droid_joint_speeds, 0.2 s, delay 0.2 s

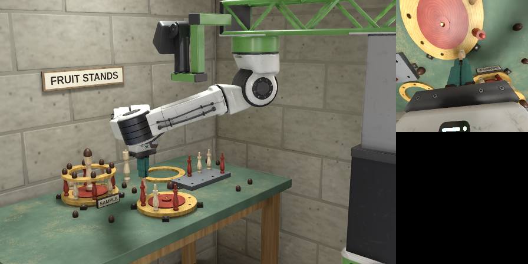R joints -60 73 94 96 -73 -88 -36, 787 71 124, 0 0 -100, 0 100 0, 6. Torso joints 526. Base. Camera -462 1088 625, 67 -71 -21, -73 -69 -1

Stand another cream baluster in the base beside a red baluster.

[-0.01, -0.08, 0.05, -0.05, 0.08, 0.06, 0.03, 1.00, -0.001, 0.000, 0.000, 0.00]
